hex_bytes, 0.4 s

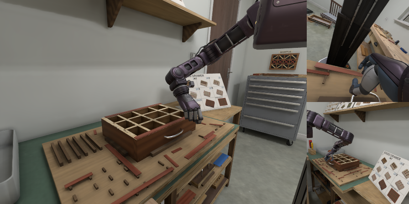R 159 213 515, 14 99 5, 35 0 -94, 18, tips 14 18 91, 14 61 92, 5 36 62, -8 34 56, -18 33 50. Base. Camera 322, 0 25 97, 100 0 0

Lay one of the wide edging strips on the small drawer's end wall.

88F97BA3F8AC8253D9C77800800800800800800800800800800800800800800800800800800
